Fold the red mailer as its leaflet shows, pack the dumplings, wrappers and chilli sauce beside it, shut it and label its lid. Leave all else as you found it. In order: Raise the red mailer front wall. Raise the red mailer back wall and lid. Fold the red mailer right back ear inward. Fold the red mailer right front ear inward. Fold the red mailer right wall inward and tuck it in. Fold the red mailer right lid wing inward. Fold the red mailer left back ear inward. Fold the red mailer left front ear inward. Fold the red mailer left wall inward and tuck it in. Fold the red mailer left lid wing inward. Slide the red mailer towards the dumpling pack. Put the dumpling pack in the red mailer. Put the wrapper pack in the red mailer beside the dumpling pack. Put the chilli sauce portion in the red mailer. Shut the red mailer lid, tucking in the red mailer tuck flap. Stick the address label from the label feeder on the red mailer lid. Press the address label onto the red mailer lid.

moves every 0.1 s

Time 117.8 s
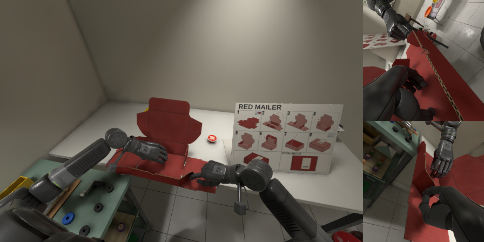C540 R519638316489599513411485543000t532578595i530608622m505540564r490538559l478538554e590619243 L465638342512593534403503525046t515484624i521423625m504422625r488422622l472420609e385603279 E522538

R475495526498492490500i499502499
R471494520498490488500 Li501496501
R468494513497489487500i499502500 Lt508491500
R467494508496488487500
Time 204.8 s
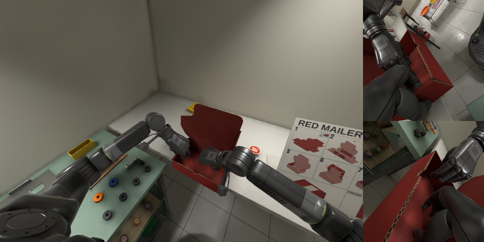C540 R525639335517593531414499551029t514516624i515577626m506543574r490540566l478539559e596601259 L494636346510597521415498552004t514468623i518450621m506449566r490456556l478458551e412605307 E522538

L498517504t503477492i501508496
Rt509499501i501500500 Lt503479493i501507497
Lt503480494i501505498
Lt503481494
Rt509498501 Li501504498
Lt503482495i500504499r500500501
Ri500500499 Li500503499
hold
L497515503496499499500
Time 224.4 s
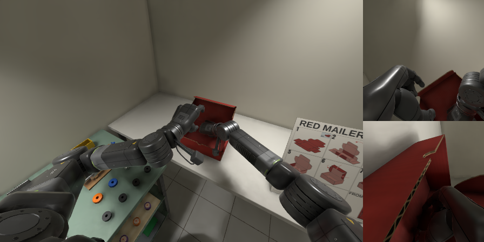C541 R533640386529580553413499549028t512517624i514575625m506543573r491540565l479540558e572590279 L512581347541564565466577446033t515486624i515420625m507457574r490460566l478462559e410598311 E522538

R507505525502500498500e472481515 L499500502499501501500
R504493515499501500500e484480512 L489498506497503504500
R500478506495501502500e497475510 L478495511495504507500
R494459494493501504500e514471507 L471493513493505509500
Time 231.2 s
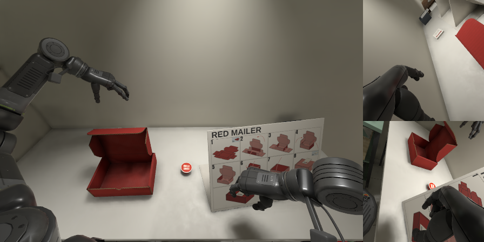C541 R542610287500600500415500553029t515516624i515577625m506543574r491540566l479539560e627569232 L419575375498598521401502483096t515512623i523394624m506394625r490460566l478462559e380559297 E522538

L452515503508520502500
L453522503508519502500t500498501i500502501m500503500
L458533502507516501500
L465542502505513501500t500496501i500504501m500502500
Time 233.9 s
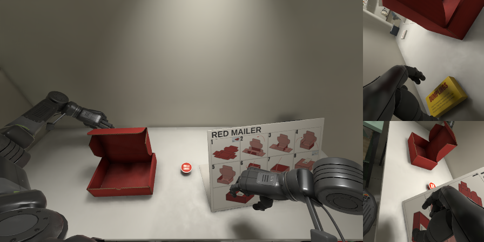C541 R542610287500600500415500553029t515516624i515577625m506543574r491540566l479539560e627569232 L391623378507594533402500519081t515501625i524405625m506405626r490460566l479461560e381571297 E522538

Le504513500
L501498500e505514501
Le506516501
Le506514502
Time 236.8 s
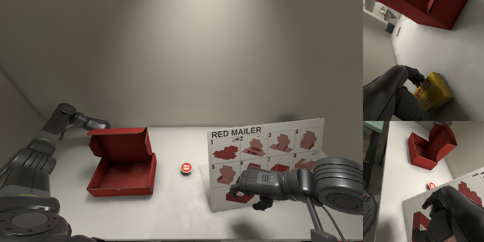C541 R542610287500600500415500553029t515516624i515577625m506543574r491540566l479539560e627569231 L392637378507594533402500519053t515488624i524420625m506420625r490460561l479460555e388585298 E522538

L501471499t500488499r500500497l500500498
L501472499
L500481499r500499497l500499498
L501491499
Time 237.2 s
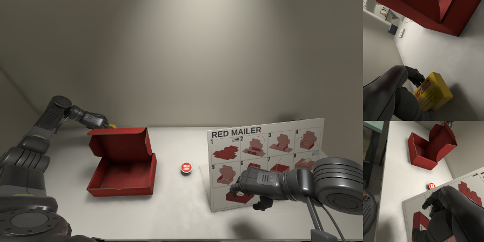C541 R542610287500600500415500553029t515516624i515577625m506543574r491540566l479539560e627569231 L392627378507594533402500519053t515488624i524420625m506420625r490459558l479460553e386582298 E522538

hold
Lr499499499l500499499
hold
L499497493
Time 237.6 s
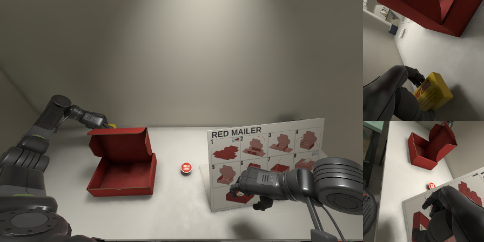C541 R542610287500600500415500553029t515516624i515577625m506543574r491540566l479539560e627569231 L392627378507594533402500519053t515488624i524420625m506420625r490458556l478458551e386582298 E522538

L499495481e481493476
L499493470500499500500e473491464
L500492466e476496461
L500491464500499500500e482505462
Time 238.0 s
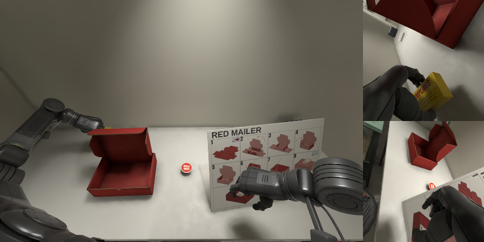C541 R542610287500600500415500553029t515516624i515577625m506543574r491540566l479539560e627569232 L392625368506594534402500518053t515488624i524420625m506420625r490458556l478458551e378580287 E522538

L500491462500499500500e488515462
L499491459499498500500e492520461
L498490453
L497488446499498500500
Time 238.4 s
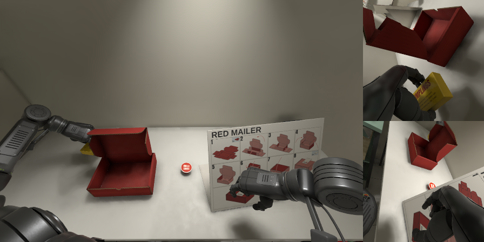C541 R542610287500600500415500553029t515516624i515577625m506543574r491540566l479539560e627569231 L391622351506594533401500516053t515488624i524420625m506420625r490458556l478458551e374587271 E522538

L497487442499497500500
L500487441499496500500
L508487442498496500500e504515450
L516487444497495500500e503507448
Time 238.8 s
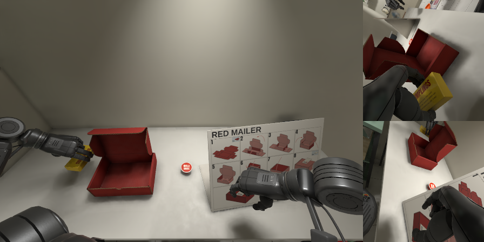C541 R542610287500600500415500553029t515516624i515577625m506543574r491540566l479539560e627569232 L392617329504594533401500511053t515488624i524420625m506420625r490458556l478458551e376597252 E522538

L527488449497493500500e506506451
L536489454497491500500e512510457
L545491464497491499500
L550493474498492499500
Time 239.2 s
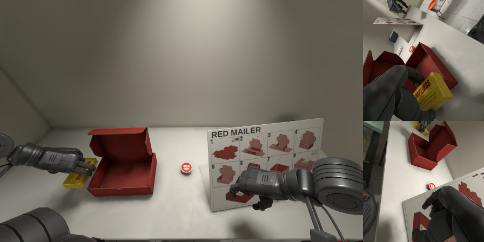C540 R542610287500600501415500553029t515516624i515577625m506543574r491540566l479539560e627570232 L405614312500595530400500500053t515488624i524420625m506420625r490458556l478458551e379600235 E522538

L550498493500495499500
L548501510502498500500
L545504522503500500500
L540508525504501499500
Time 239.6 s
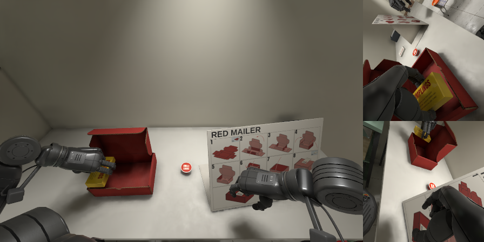C541 R542610288500600501415500553029t515516624i515577625m506543574r491540566l479539560e627570232 L423615316498595532400499497053t515488624i524420625m506420625r490458556l478458551e380602237 E522538

L528518522503501499500
L514528517
L504531511
L501529506
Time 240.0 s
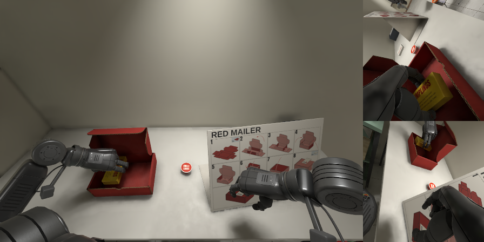C541 R542610287500600501415500553029t515516624i515577625m506543574r491540566l479539560e627570232 L428625321499594534400500497053t515488624i524420625m506420625r490458556l478458551e381604241 E522538

L500524502
L501522501
L500522501
L501521500
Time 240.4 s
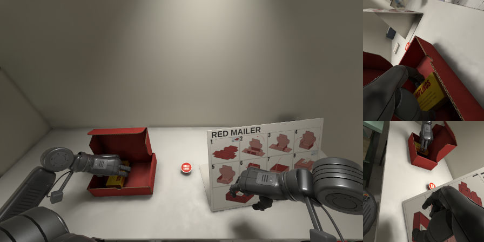C541 R542610287500600501415500553029t515516624i515577625m506543574r491540566l479539560e627569232 L428634322499594534400500497053t515488624i524420625m506420625r490458556l478458551e383607238 E522538

L500514500
L501505500
hold
hold
L501500500
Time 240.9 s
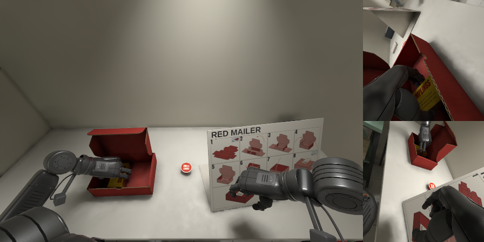C541 R542610287500600501415500553029t515516624i515577625m506543574r491540566l479539560e627570232 L428637322499594534400500497053t515488624i524420625m506420625r490458556l478458551e384608237 E522538

L501501500t500491499i500505500m500504499r500499499
Lt500497500i500502500m500502500r500499500
Lt500501500i500499500m500499500r500501500
L500500501t500501500r500501500
Lt500501500i500498500m500498500
Lt500502500i500498500m500498500
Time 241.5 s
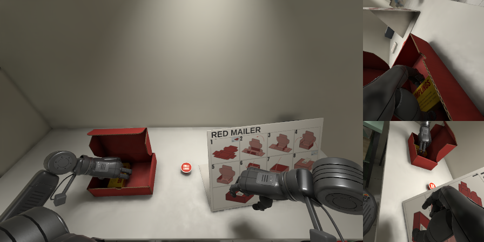C541 R542610287500600501415500553029t515516624i515577625m506543574r491540566l479539560e627570232 L428637322499594534400500497057t515490624i524418625m506418625r490459556l478458551e384608237 E522538

Lt500505500i500494500m500494500r500500502l500501501
Li500494500m500494500r500501504l500500503
Lr500499505l501502505
Lr500501505l500501503
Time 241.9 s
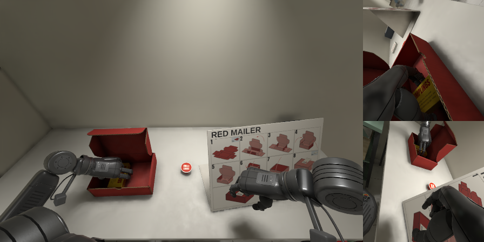C541 R542610287500600501415500553029t515516624i515577625m506543574r491540566l479539560e627570232 L428637322499594534400500497068t515495624i524412625m506412625r490459560l478459554e384608237 E522538

L501496500r500501504l501502503
L501481500r500501503l501501503
L501462500r500500502
L502449497r500500502l500500502
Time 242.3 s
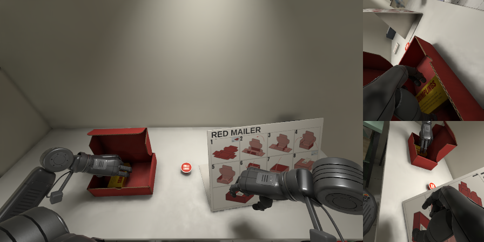C541 R542610287500600501415500553029t515516624i515577625m506543574r491540566l479539560e627570232 L428631322499594534400500497069t515495624i524412625m506412625r490460565l479461558e383606238 E522538

L505447493500501500500
L520461490498508501500
L537477489496515501500
L548491490495519501500
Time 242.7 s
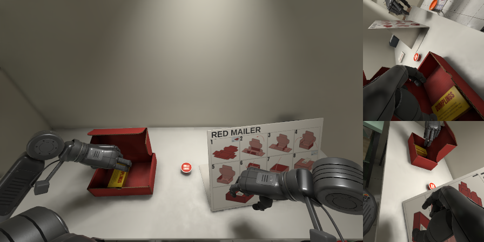C541 R542610287500600501415500553029t515516624i515577625m506543574r491540566l479539560e627570232 L435615318502595532400499507069t515495624i524412625m506412625r490460566l479461559e378601247 E522538

L552497491495520501500i500499500m500499500
L554499492495520501500e488468554
L555499493495518500500t500502500i500497500m500498500e490459560
L546499496496511500500t500503500i500497500m500497500
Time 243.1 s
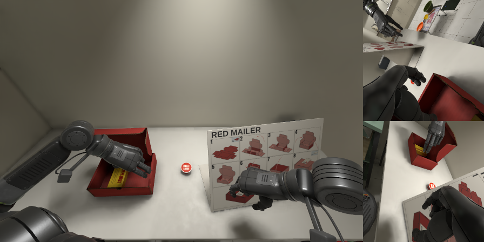C541 R542610287500600501415500553029t515516624i515577625m506543574r491540566l479539560e627570232 L455615314507597525405499532070t515496624i524411625m506411625r490460566l479461559e373589268 E522538

L535499499497504500500e497457543
L529498501498501499500e500461535
L526498502498498499500t500504500i500496500m500496500e506478530
L525498505498495499500m500497500e513507524
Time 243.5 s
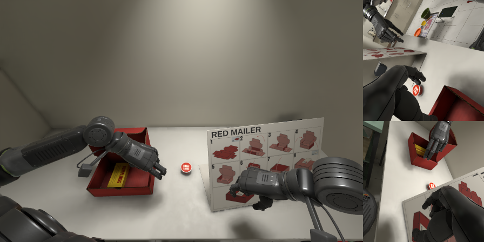C541 R542610287500600500415500553029t515516624i515577625m506543574r491540566l479539560e627569232 L467614314507598521406499535077t515499624i524407625m506407625r490460566l479461559e373574283 E522538

L526497506498493499500e520527522
L526497507499491500500t500503500i500497500m500497500e523532521
L525497507499490500500t500503500i500497500m500496500
L524497507499489500500t500505500i500495500m500495500
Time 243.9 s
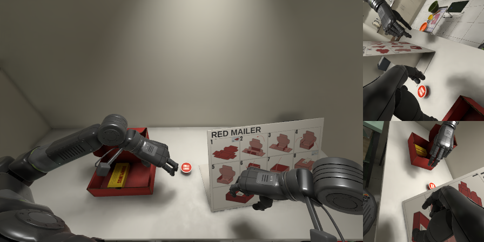C541 R542610287500600501415500553029t515516624i515577625m506543574r491540566l479539560e627569232 L476613316505598519403500525086t515504624i524403625m506403625r490460566l479461559e381585291 E522538

L523496507499489500500t500503500i500498500
L522496508499489500500t500505500i500496500m500495500
L522496508499489500500
L522497507499489500500t501505499i500495499m500495500
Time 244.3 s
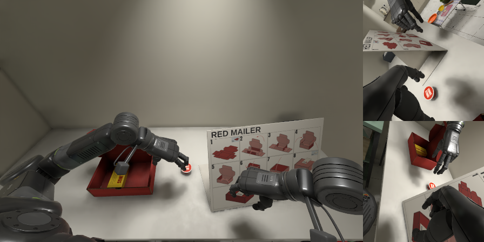C541 R542610287500600500415500553029t515516624i515577625m506543574r491540566l479539560e626569232 L485612319502598518400500510096t515509624i524397625m506397625r490460566l479461559e391593298 E522538

L519497506499490500500
L512498504500494500500
L504498501500497500500m500499500
hold
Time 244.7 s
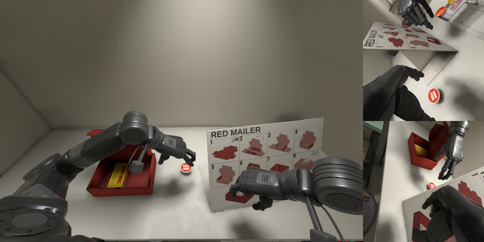C541 R541610287500600500415500553029t515516624i515577625m506543574r491540566l479539560e626569232 L490612321500598517400500500096t515512623i524394624m506394625r490460566l479461559e397596302 E522538

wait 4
L500500500
hold
hold
L500500499
hold
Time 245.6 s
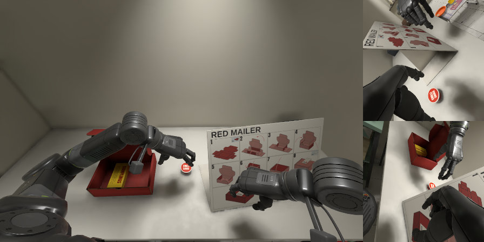C541 R542610287500600500415500553029t515516624i515577625m506543574r491540566l479539560e626569232 L490612321500598517400500500096t515512623i524394624m506394625r490460566l479461559e397596301 E522538

hold
Le495490503
Le488476506
Le485466508
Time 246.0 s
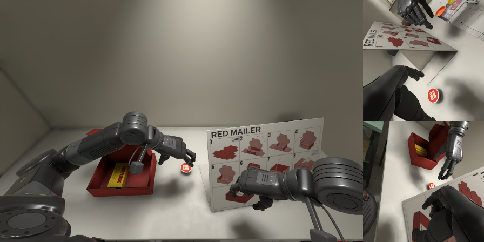C541 R542610287500600500416500553029t515516624i515577625m506543574r491540566l479539560e626569232 L490612321500598517400500500096t515512623i524394624m506394625r490460566l479461559e395593302 E522538

Le486465507
L500499500e488467506
Le491468506
Le492471505
